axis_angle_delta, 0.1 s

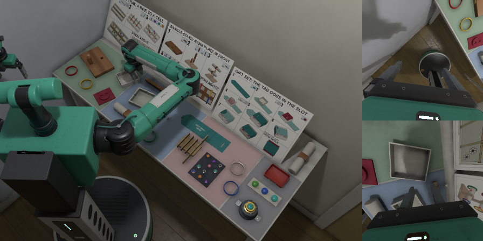R 620 -226 72, 3 -4 -100, 73 -68 5, 44. L 419 299 297, 0 0 -100, 0 -100 0, 110. Base. Camera -542 -501 1456, 53 2 -85, 2 -100 -1

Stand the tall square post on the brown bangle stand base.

right position: -1.4 -4.2 0.0; rotation: -0.72 0.69 0.10 10.0
left position: 0.0 0.0 0.0; rotation: 0.23 -0.97 0.04 0.1
base: 0.0 0.0 0.0
